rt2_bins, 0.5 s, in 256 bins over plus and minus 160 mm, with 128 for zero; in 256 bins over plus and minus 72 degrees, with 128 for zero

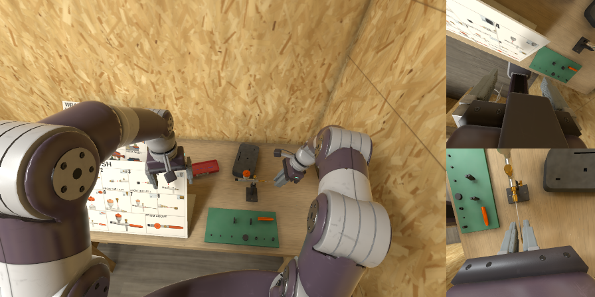R 461 -319 112, 9 37 -93, 97 -24 0, 14. L 407 72 291, 0 0 -100, 0 -100 0, 94. Base. Camera 22 -15 810, 68 -12 -72, -17 -99 0

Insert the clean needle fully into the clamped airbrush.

0 122 106 128 128 128 128 216 128 128 128 128 128 128 0 128 128 128
